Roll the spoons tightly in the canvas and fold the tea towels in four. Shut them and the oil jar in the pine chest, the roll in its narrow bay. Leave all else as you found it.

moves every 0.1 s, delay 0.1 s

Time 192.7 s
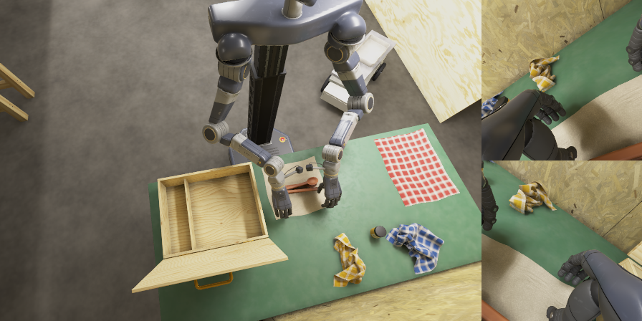C567 R552792313513599493523491403050t515514624i521579625m504579625r487580622l472582610e474749387 L595792323492599488477510597051t514487624i521420626m504421625r488420622l473418609e637745422

R499499500501500501500 L498500500501500500500
R500499500502500500500 L498499500501500501500
R500500500 L499499501502500501500
R499500500501500500500 L500500501
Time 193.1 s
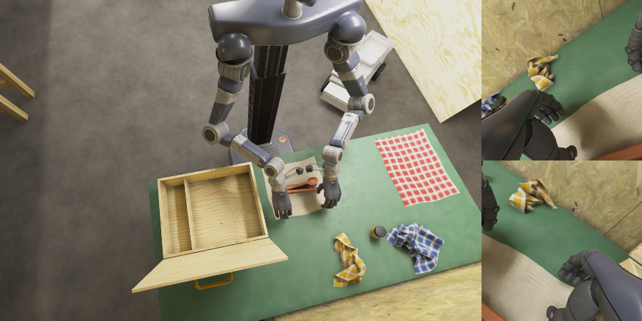C567 R552792313512599496523493403049t515514624i521579625m504579625r487580622l472582610e474748385 L594792323491599491477507597051t515486624i521420625m504421625r488420622l473418609e637744419

R499499500501500501500 L500500500501500500500
R500499500501500501500 L499500500501500500500
R500500499501500500500 L499500500502500500500
R499500500501500500500 L499500500
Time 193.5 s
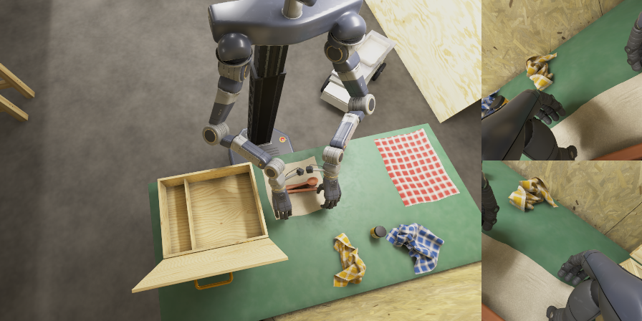C567 R552792312511599497523495403049t515514624i521579625m504579625r487580622l472582610e474748384 L594792322491599493477505597051t515486624i521420625m504421625r488420622l473418609e637744419

R499499500501500500500
R500499501
hold
hold
L499499501501500500500
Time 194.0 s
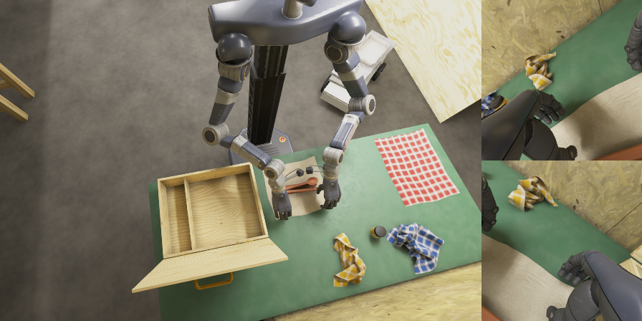C567 R552792312511599499523496403049t515514624i521579625m504579625r487580622l472582610e474747383 L594792322491599494477504597051t515486624i521420625m504421625r488420622l473418609e637744418

hold
hold
R500501501 L500501501
R500503501 L500503501
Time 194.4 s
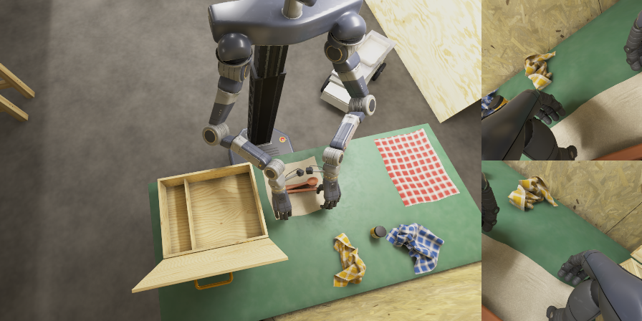C567 R552792312511599499523496403049t515514624i521579625m504579625r487580622l472582610e474747383 L594792322491599495477503597051t515486624i521420625m504421625r488420622l473418609e637743417

R500506501 L500506502e501500500
R499507501 L500507502499499501500
R499507501e499498497 L501508501
R499507501e500497497 L500508501
